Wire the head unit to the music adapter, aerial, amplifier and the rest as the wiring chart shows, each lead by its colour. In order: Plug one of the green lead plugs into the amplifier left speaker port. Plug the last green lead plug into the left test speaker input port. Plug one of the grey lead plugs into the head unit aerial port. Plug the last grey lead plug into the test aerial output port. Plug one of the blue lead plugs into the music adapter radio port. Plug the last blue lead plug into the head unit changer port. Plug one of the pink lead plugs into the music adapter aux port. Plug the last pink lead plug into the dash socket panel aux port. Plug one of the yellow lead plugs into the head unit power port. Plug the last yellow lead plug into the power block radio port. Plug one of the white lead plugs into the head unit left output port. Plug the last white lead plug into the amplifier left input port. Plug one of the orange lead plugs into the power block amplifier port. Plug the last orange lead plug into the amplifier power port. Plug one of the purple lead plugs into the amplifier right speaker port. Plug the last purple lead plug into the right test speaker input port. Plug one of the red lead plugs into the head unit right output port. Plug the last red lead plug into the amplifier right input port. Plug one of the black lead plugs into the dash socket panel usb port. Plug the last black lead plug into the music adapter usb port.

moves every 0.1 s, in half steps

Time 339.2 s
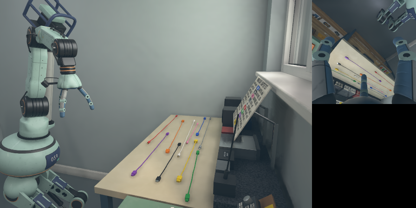C512 R409553469500600500508500600142t500418647i571541647m429541647e352473532

hold
hold
R500502500e501494497
Re501486497
Re503478497
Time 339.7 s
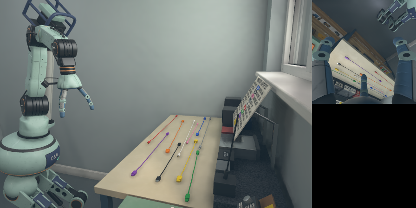C512 R409553469500600500508500600142t500418647i571541647m429541647e352471532

Re504472494
R500502500e506468493
Re507466491
Re507462491
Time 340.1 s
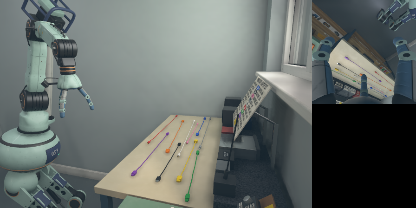C512 R409553469500600501508499600142t500418647i571541647m429541647e353465530

Re509460490
Re509462490
Re508464488
Re508466488
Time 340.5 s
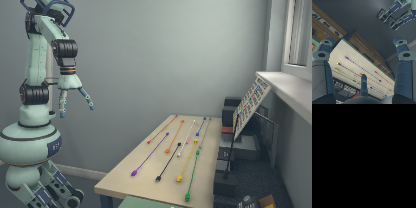C512 R409553469500600501508499600142t500418647i571541647m429541647e355456528

R500498500e509468490
Re507476491
hold
R500498500e501492497
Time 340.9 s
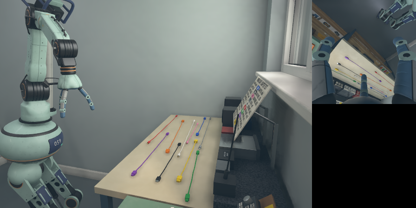C512 R409553469500600501508499600142t500418647i571541647m429541647e356451526

hold
hold
hold
hold
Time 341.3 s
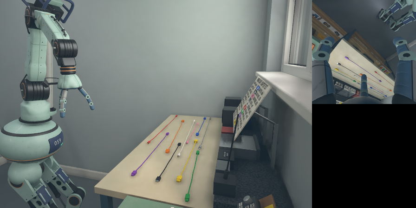C512 R409553469500600500508500600142t500418647i571541647m429541647e357450526

hold
B501501499
B505504498
B511509496
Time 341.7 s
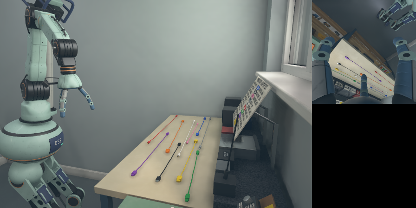C512 R409553469500600501508499600142t500418647i571541647m429541647e357450526

B517514493
B521517491
B526521489
B530524487
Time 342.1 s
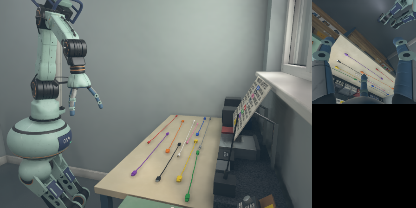C512 R418552475500600501512499599142t500418647i571541647m429541647e366450532

B534527486
B537530485
B540532483
B542533482
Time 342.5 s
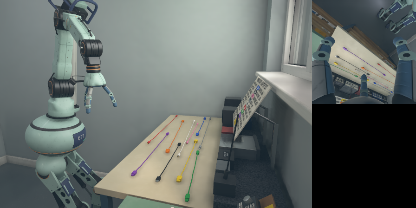C512 R433552483500600500517500599142t500418647i571541647m429541647e383450543

B544535482
B545536481
B546537481
B545536481
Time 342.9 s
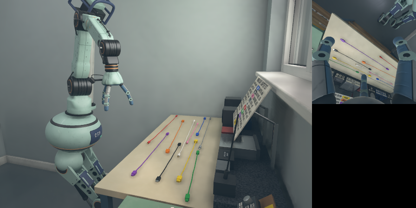C512 R452552492500600500522500598142t500418647i571541647m429541647e405450554

B545536481
B543534481
B541533483
B538531484
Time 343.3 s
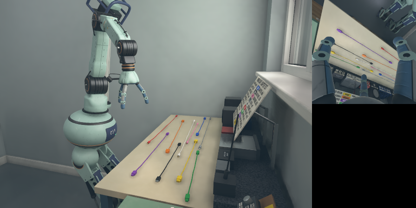C512 R467553499500600500527500596142t500418647i571541647m429541647e426450564

B535528485
B531525487
B527522489
B523518491
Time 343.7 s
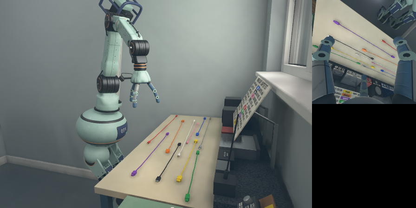C512 R481553504500600500531500595142t500418647i571541647m429541647e442450570

B518514492
B512510494
B507506497
hold
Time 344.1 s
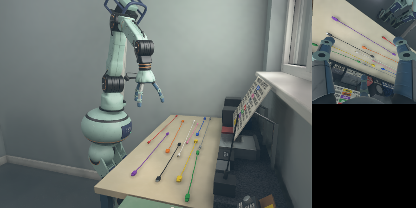C512 R486553505500600500533500595142t500418647i571541647m429541647e449450573

hold
hold
hold
hold
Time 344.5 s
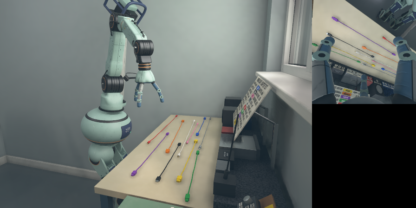C512 R486552505500600500533500595142t500418647i571541647m429541647e449450573

E501502
E504508
E508514
E507513
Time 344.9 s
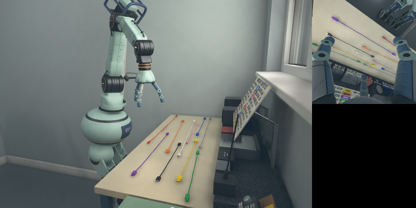C512 R486552505500600500533500595142t500418647i571541647m429541647e449450573

hold
hold
hold
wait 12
R508506497t500503500i497498500m503498500
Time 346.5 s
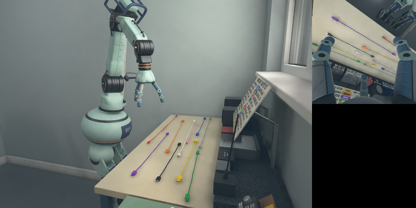C512 R486552505500600500533500595142t500418647i571541647m429541647e449450573

R515514497t500512500i490494500m510494500
R519516497500502500500i490494500m510494500
R518516495502502499500t500510499i491495499m509495499
R520518494503504501500t500506500i491495500m509495500
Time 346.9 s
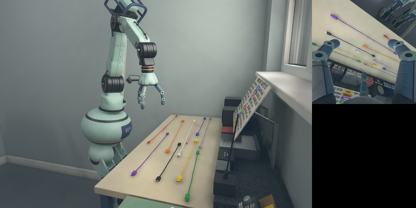C512 R489556504500600501533499594121t500431647i559534647m441534647e451452570

R523520495504506502500t500505500i490495500m510495500
R524520493506510501500t500505500i490494500m510494500
R526522492507512500500t500507500i490494500m510494500
R527524494507512500500t500508500i490494500m510494500
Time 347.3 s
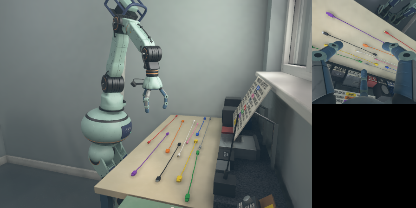C512 R494559503499600505539496592101t500437647i549528647m451528647e456455564

R527526494507512500500t500508500i490494499m510494499
R531528492508514502500t500508500i490494495m510494495
R533530492510516501500t500509500i490494490m510494490
R535530491510516501500t500509500i489494488m511494488
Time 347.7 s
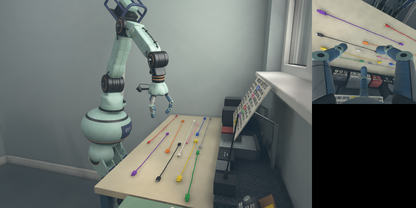C512 R501565502498599511548491587074t500448647i536520644m464520644e462460557

R535530491510518501500t500511495i490494491m510494491
R535530491511518502500t500512490i491495495m509495495
R535530491511518502500t500512488i491495498m508495498
R535532491510518501500t500512491i489494500m511494500
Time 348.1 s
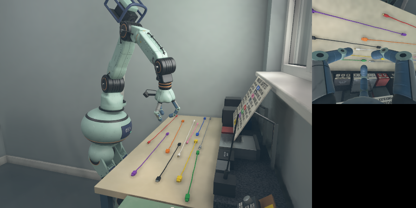C512 R509573500499598521561484577041t500465637i522513633m478513633e468467549

R532532491512518499500t500509495i494496500m509495500
R532530491513520501500t500506498i495497500m505497500
R535530491511520502500t500505500m503499500
R535530491511518502500t500504500i498499500
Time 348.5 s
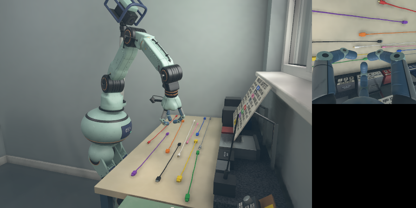C512 R516579499501596528571480567024t500474632i515509633m486508633e474475541

R532530491511518502500t500508500
R532530491512520499500
R533530492512520499500t500505500
R533530492511518502500t500500499i498499499m502499499
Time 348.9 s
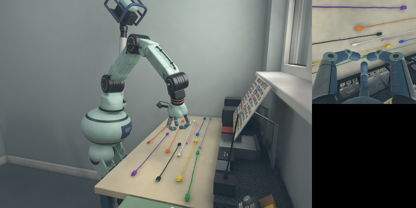C512 R524586497504593537581475553017t500482633i514508633m487508633e478485535

R533532492511518502500t500502498i495497497m504497497
R532532491510518501500t500501500i498499499m501499499
R532530491510518501500t500503499i497498498m503498498
R531530492510518501500t500501501i503502501m497501501
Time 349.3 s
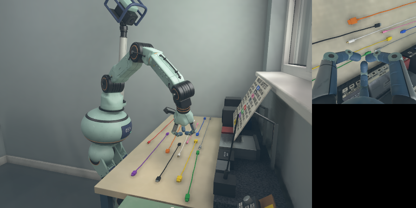C512 R531592495507590543587473541011t500484632i511506631m489506631e482496529

R530530495510516501500i503502502
R529528493510514501500
R527526494508514502500
R524526493507514500500
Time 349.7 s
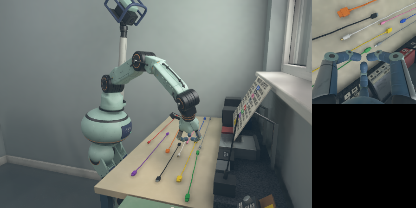C512 R539599494512586549592472527015t500484632i513508633m487507632e485506526

R524526493507514500500
R523524495507512500500
R521520496506508501500
R519520497504508499500
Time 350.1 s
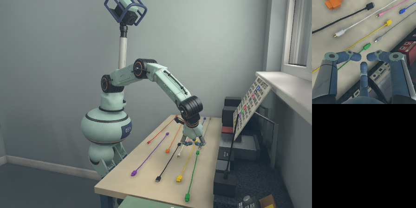C512 R544604493515584553594472517015t500484632i513508633m487507632e487516523

R518520498504508499500
R517518496504506499500
R516518494503506501500
R514516496
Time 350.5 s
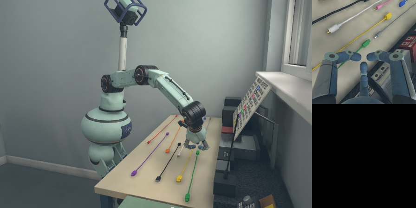C512 R548608492518582554595472512015t500484632i513508633m487507632e488523522

R511514498
R511512498
R511512498
R506508498
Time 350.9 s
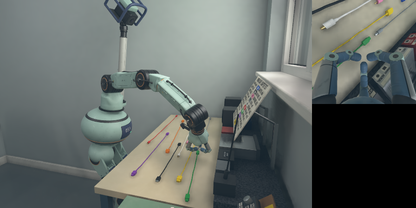C512 R550611492518582554595472511015t500484632i513508633m487507632e489529521

hold
hold
hold
R501510512
R499520524
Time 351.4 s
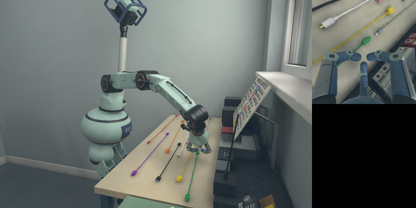C512 R550612492518582554595472511015t500484632i513508633m487507632e489528522

R499522527500502500500
R499522527
R497522528
R499522527
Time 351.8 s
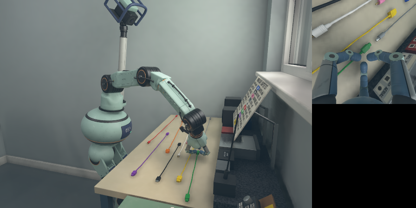C512 R550617498519582554595471510015t500484632i513508633m487507632e490524524

R501522519
R501522512502502499500
R501518504
R500512500499500498500
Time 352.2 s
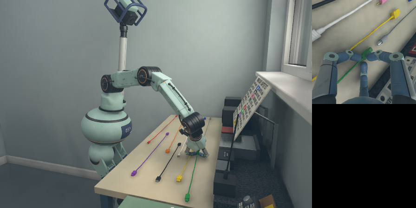C512 R550621502519581555595471509015t500485632i513508633m487507632e491524524

R501512502
R503512501t500499501
R503514501m500500501
Rt500499502
R503514501
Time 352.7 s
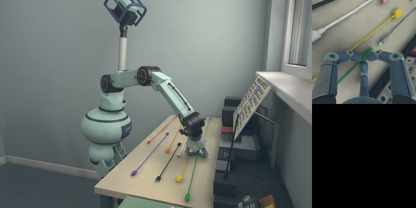C512 R550622502519582553595472509014t500485632i513508633m487508632e491524525

Rt500498502
Rt500498502
Rm499499501
R503512501
R503502501t500498502
R501492502t500498502m498499500
R500492500m499500500
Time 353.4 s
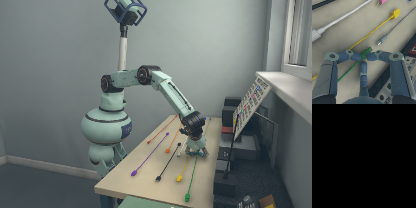C512 R550620502519582554595471510015t500484634i513508633m486507633e491523525

R496498498
R496504498t500500499m501501499
R497508499t500507499i495497500m505498500
R499508498t500506499m505498500
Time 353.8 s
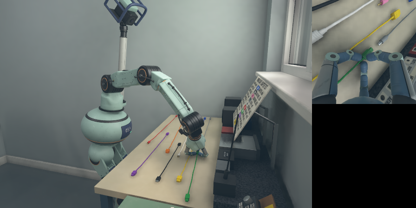C512 R549621501520582554595471510013t500485633i513507633m487507633e491523524

R500508500t500506500i495497500m505497500
Rt500505499i495497499m505497499
Rt500501499i499499499m502499499
Rt500504497i495497496m506496495
Ri494496496
